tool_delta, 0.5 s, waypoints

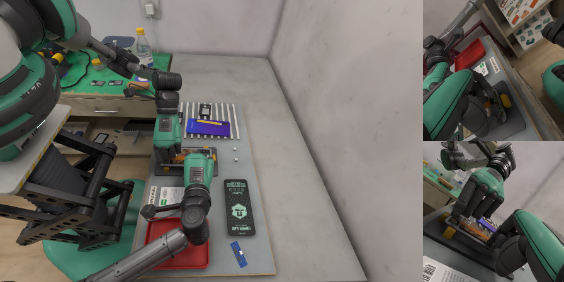R -25 489 333, -2 76 65, -1 -65 76, 0, tips 21 44 81, 17 51 126, 6 44 74, -10 40 66, -22 38 60. L -113 492 361, 0 100 -1, -3 1 100, 6, tips 17 -32 106, 18 -62 108, 6 -43 74, -10 -40 65, -22 -39 60. Base. Camera 538, 5 75 66, 100 -6 0

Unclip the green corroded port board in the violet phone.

R500496506501500500500t500500500i501491497m500500500r500500500l500500500 L499501513500500500501t500501500i500501500m500500500l501500500 B500500500
